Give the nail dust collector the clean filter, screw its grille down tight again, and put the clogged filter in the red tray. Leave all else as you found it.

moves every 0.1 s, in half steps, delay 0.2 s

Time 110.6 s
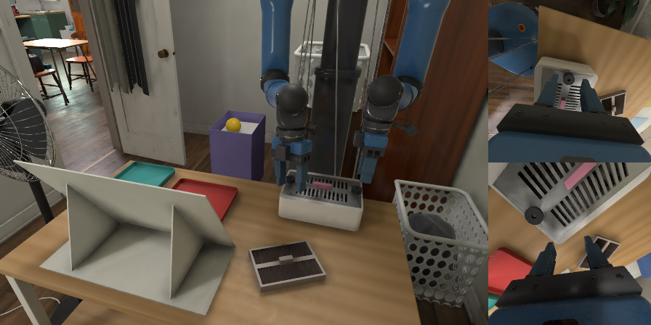C529 R532615415506597477578481440056e527566507 L584608426493599485479484404043e635567500

R488526418470452512500 L528476503476484518500
R488526418469454515500 L528476503477484520500
R489524419469454518500 L527476502479484518500
R487524420470456519500 L527478502480484517500
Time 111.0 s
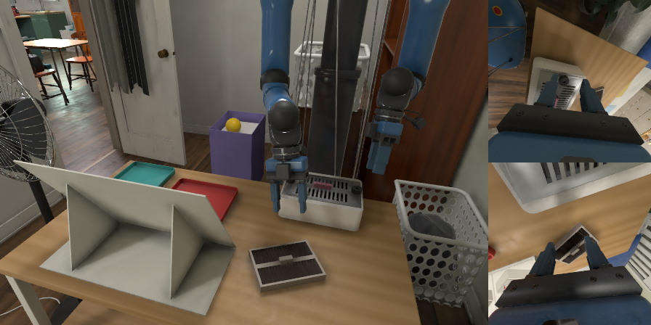C529 R529620397510591459595480477056e526565500 L591603426483593466494465407043e643564514

R488522425470460519500 L523480502482488516500
R490520433471464518500 L518484503485490514500
R493514452481476515500 L513488501489494509500
R495508470488486510500 L507494500494496506500
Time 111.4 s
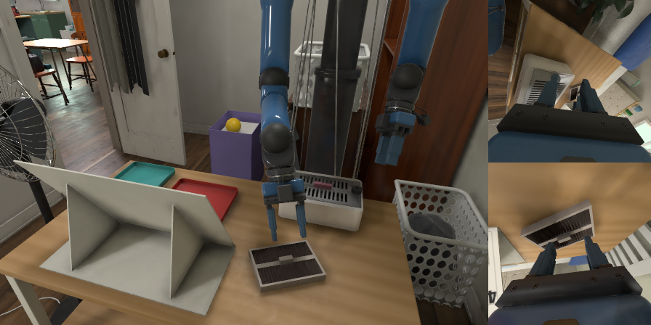C529 R527625379513581443599492512056e524561490 L596598427475584451509452413043e648559527

R499504487493492504500 L503496501
hold
R500500500
hold
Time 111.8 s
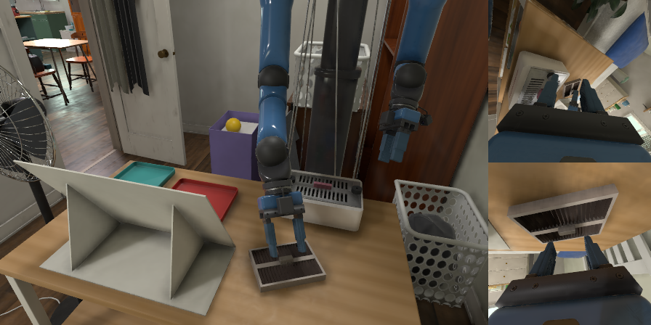C529 R526627374515577438597500523056e524560487 L597597427474581448514449415043e648558529

hold
R500504500
R501508502
R500512500 L500500500
R500516500498502501500
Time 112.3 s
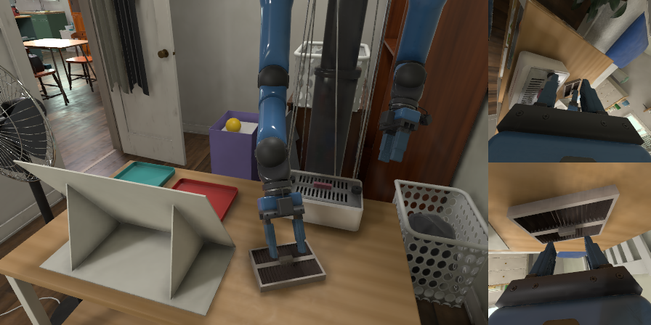C529 R526628374515577438597500523056e524560486 L598597427474581448514449415043e648558529

R500516500
R501514502500500500500
R500510500
R499506498
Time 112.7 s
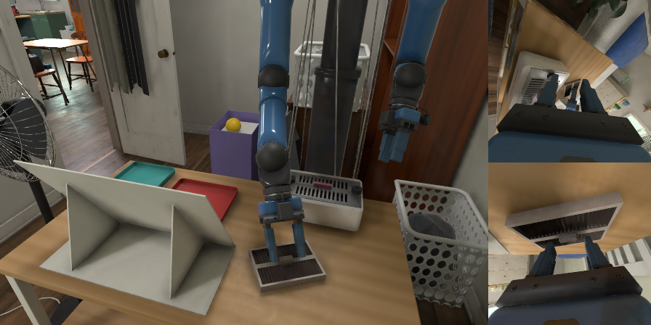C529 R526632374514577438598500522056e524559485 L598597427474581448514449415043e648558529

R500504500
hold
hold
hold
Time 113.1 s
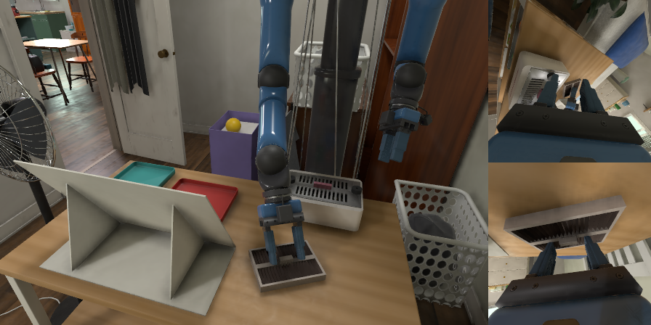C529 R526633374514577438598500522056e524559485 L598597427474581448514449415043e648558529

R500498500500500500460
R500498500500500500460
R500500500500500500460
hold
R500500500500500500460
R500498500500500500468
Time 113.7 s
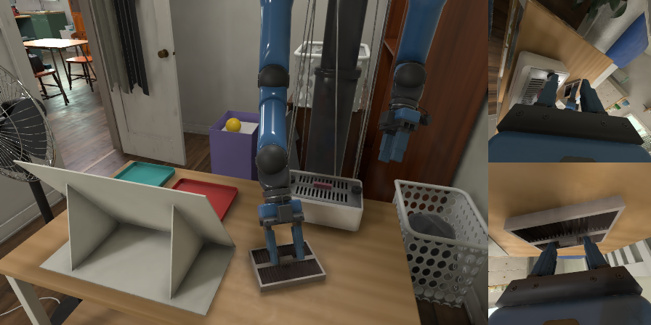C529 R526633374514577438598500522038e524559485 L598597427474581448514449415043e648558529

hold
hold
R498494501
R499486503
R499472503
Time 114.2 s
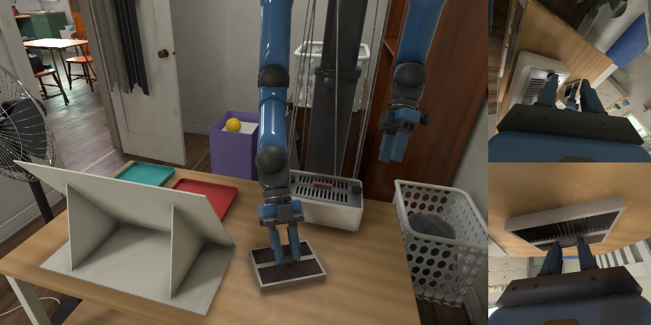C529 R526632374514577438598500522031e524559485 L597597427474581448514449415043e648558529

R499452503
R494438513500504500500
R489432531502508499500
R482428547502510499500
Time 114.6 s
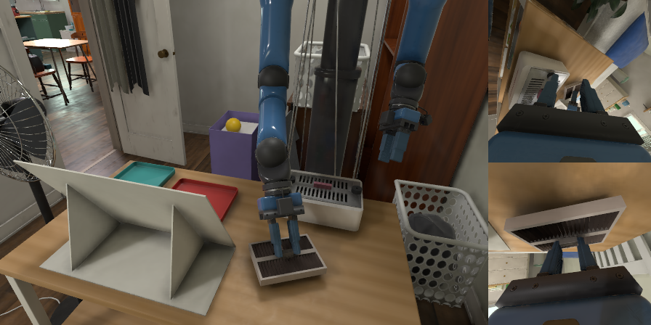C529 R526624374514577438598500522031e524561490 L597597427474581448514449415043e648558529

R475428561501514502500
R466440569501516502500
R455458571502518499500
R442484568502518499500
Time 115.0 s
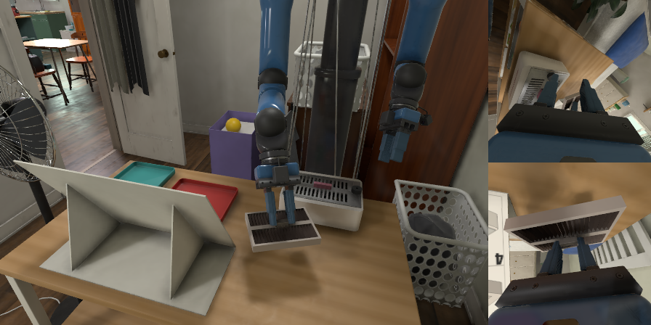C529 R522611384509578438599500514031e525565500 L597597427474581448514449415043e648558529

R427508568501516502500
R421522570501516502500
R418528569500518500500
R418530569500518500500
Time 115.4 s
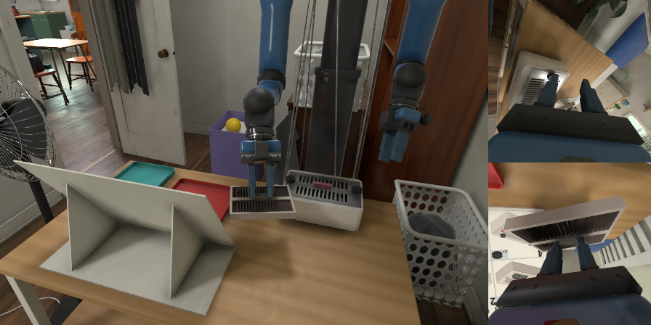C529 R507607401500578438600500500031e525568517 L598597427474581448514449415043e648558529

R418528569498518501500
R418528569498518501500
R418530569498518501500
R420530568498516501500
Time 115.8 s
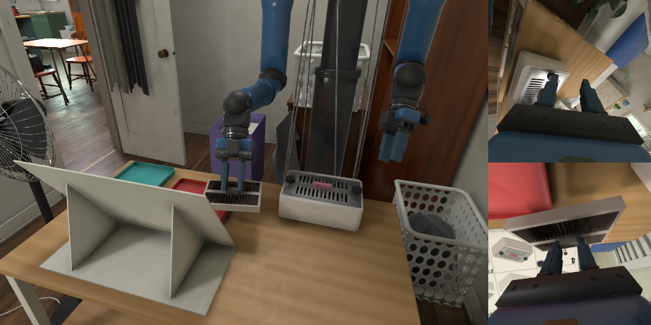C529 R489613417492578438599500487031e528568526 L597597427474581448514449415043e648558529

R422530564498516501500
R435536554500514500500
R454544539501510502500
R472546523499506503500
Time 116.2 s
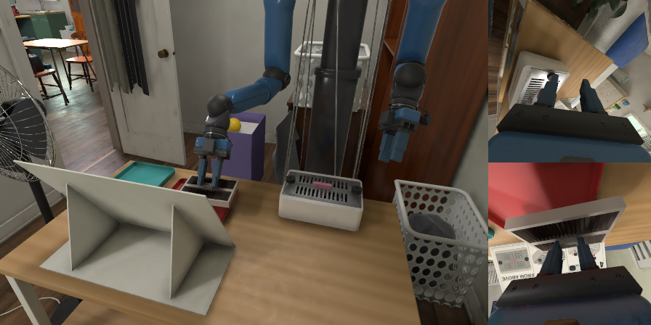C529 R472620431484577438597499475031e531568529 L597597427474581448514449415043e648558529

R489544509
R497532502500502500500
R500518500
R500510500500500500517
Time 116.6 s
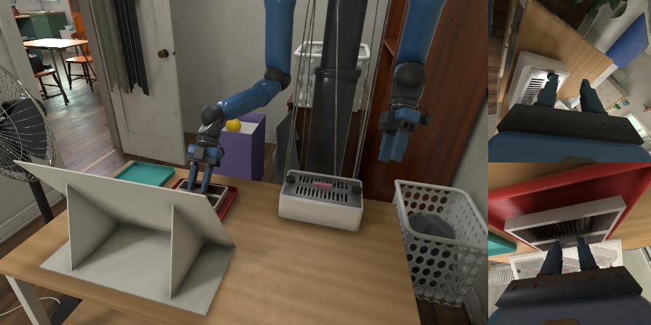C529 R466630435482577439596500471031e531568528 L597597427474581448514449415043e648558529

hold
hold
hold
hold
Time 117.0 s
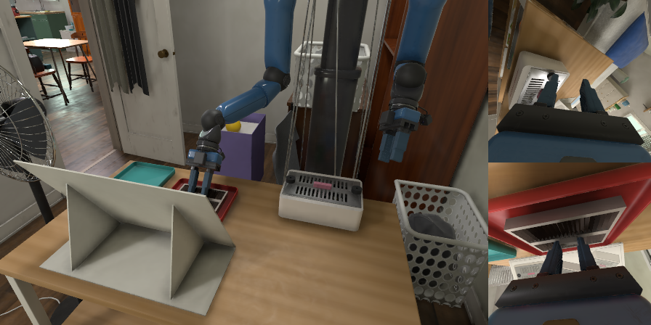C529 R466632435481577439596500471034e531568528 L598597427474581448514449415043e648558529

hold
hold
hold
R500492500500500500508
R500482500
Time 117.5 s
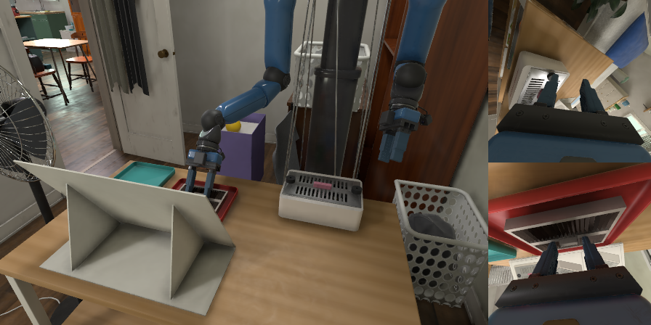C529 R466632435481577439596500471048e531568528 L598597427474581448514449415043e648558529

R502468503
R506450506
R508432509
R510422512
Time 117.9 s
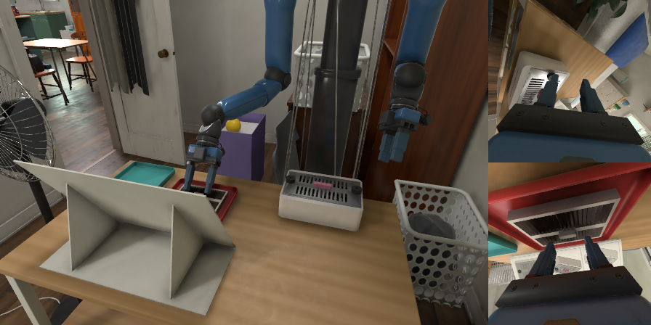C529 R467625436481577439596500471056e532568529 L597597427474581448514449415043e648558529

R511422517
R511428517
R508446512
R504466507
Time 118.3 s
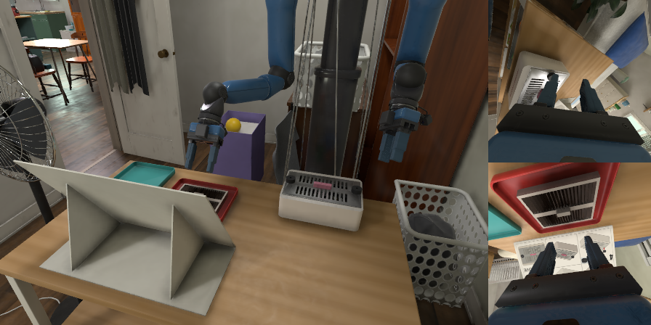C529 R469608439481577439596500471056e536567533 L598597427474581448514449415043e648558529

R504484502
hold
R500500500
hold
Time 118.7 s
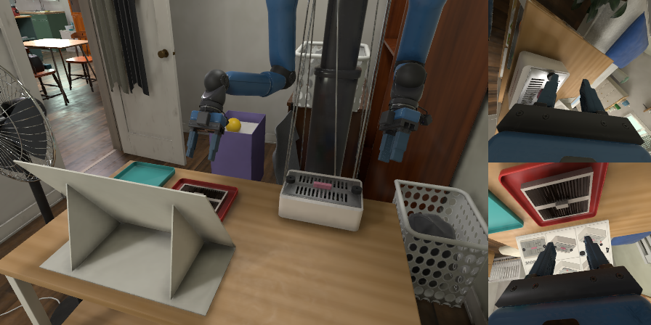C529 R470603440481577439596500471056e536567533 L597597427474581448514449415043e648558529

R500500500
hold
hold
hold
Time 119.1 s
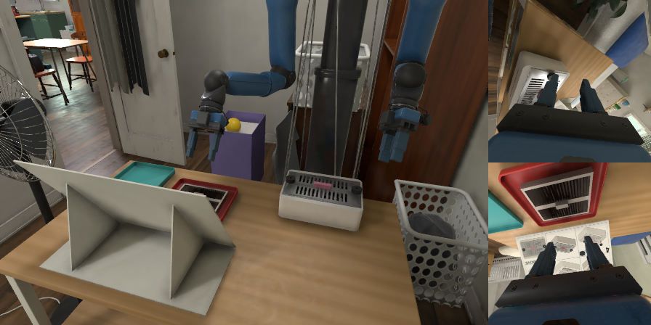C529 R470603440481577439596500471056e536567533 L598597427474581448514449415043e648558529

hold
hold
hold
hold
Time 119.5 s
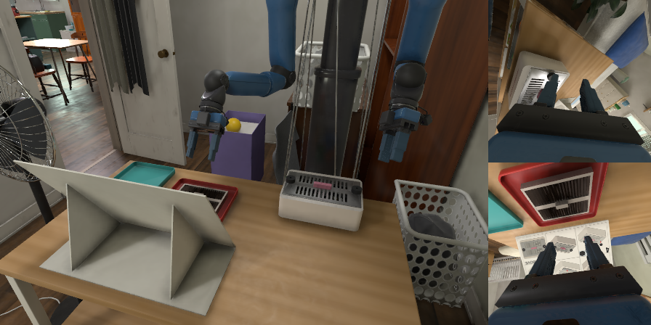C529 R470603440481577439596500471056e536567533 L598597427474581448514449415043e648558529

done
